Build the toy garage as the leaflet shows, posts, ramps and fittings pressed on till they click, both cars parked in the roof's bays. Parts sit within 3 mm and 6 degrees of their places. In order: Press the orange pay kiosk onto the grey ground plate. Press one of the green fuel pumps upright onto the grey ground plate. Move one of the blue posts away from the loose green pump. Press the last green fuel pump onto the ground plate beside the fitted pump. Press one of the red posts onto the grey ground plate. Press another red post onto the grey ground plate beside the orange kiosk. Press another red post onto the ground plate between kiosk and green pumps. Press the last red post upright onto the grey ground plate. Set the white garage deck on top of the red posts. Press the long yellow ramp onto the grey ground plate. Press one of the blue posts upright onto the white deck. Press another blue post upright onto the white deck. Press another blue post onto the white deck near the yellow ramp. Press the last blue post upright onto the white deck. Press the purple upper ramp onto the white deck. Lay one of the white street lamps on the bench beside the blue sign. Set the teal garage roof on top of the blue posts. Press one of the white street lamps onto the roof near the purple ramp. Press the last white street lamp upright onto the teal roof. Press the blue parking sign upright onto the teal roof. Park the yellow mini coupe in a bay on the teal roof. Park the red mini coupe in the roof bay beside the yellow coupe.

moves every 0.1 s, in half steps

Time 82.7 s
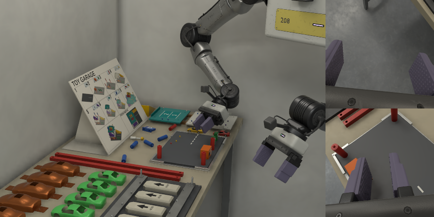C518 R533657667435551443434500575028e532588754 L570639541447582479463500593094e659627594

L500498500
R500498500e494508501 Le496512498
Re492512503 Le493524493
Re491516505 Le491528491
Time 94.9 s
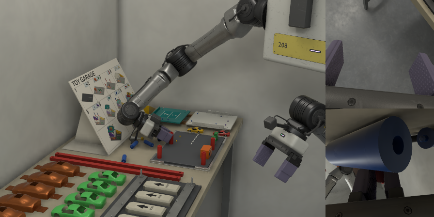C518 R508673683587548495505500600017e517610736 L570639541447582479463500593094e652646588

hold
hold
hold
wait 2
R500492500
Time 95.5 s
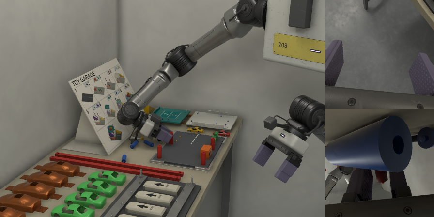C518 R508673683587548495505500600025e517610736 L570639541447582479463500593094e652646588

R496482498
R489468493
R482452484
R471434474e470464498
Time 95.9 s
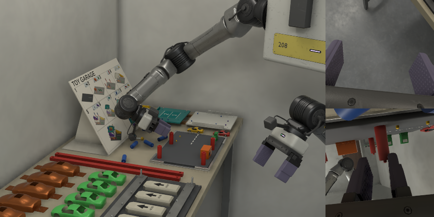C518 R505664680587548495505500600025e516607737 L570639541447582479463500593094e652646588

R464424467500500500491e463460491
R464428469e465462488
R469442472e472470484
R478460481e479480487
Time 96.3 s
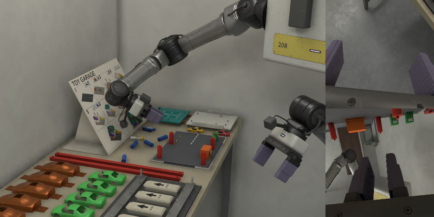C518 R497650674587549495505500600016e508599734 L570639541447582479463500593094e652646588

R487478488e489488493
R495490495
hold
hold
hold
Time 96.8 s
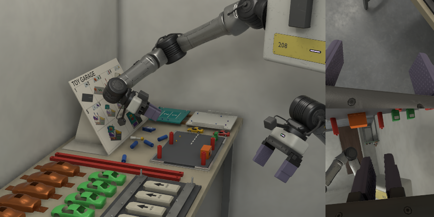C518 R496648673587549496505500600016e506598733 L570639541447582479463500593094e652646588

R500502500 L500496500
Re500494496 L500488500e500488500
Re501488492 L500480500e502478500
Re503484490 L500476500e502472500
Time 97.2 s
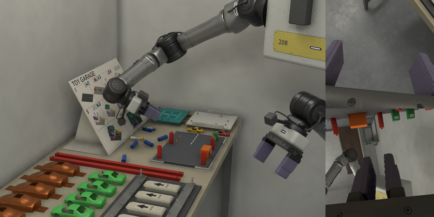C518 R496648673587549495505500600016e507596732 L570636541447582479463500593094e652644587

Re503484488 L500472500e500468500
Re504482486 L500466500e500464500
Re504480484 L500462500e500462500
Re504480482 L500462500e500460500
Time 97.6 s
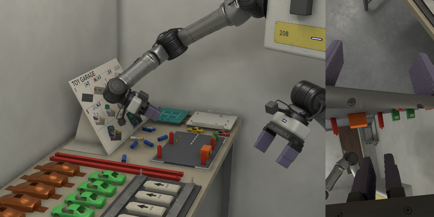C518 R496648673587548495505500600016e507592729 L570628541447582479463500593094e652636587

Re504480482 L500462500e500462502
Re504482484 L500466500e500464502
Re504484486 L500470500e500470500
Re503486488 L500476500e500476500
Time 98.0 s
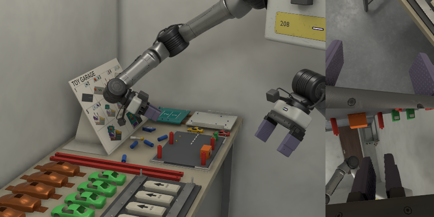C518 R496648673587548495505500600016e508588726 L570620541447582479463500593094e652629588

R500498500 L500484500e500482500
R500498500 L500492500e500490500
hold
L500498500
hold
